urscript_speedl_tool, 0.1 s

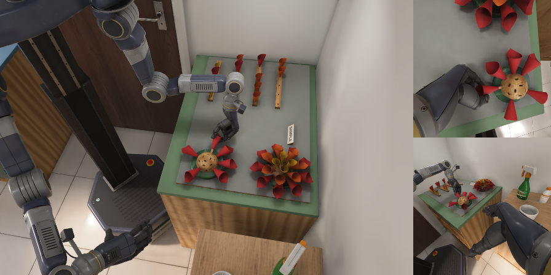R -274 892 289, -4 72 70, 98 -10 16, 96, tips 15 -12 123, 21 106 124, 4 106 125, -13 107 122, -28 104 102. L -2 1007 682, -71 59 -39, -65 -76 4, 10, tips 15 -29 124, 15 -62 125, 7 -45 63, -10 -42 56, -22 -42 51. Base. Camera 1066, -4 83 56, 100 5 0

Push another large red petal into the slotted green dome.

speedl(in_tool([0.000, 0.000, 0.000, 0.00, 0.00, 0.00]), a=5) # right
rq_move(0) # right
set_thumb([0.000, 0.000, 0.000]) # right
set_index([0.000, 0.000, 0.000]) # right
set_middle([0.000, 0.000, 0.000]) # right
set_ring([0.000, 0.000, 0.000]) # right
set_little([0.000, 0.000, 0.000]) # right
speedl(in_tool([0.001, -0.001, 0.007, 0.00, 0.00, 0.00]), a=5) # left
rq_move(255) # left
set_thumb([0.000, 0.000, 0.000]) # left
set_index([0.000, 0.000, 0.000]) # left
set_middle([0.000, 0.000, 0.000]) # left
set_ring([0.000, 0.000, 0.000]) # left
set_little([0.000, 0.000, 0.000]) # left
set_base([0.000, 0.000, 0.00])
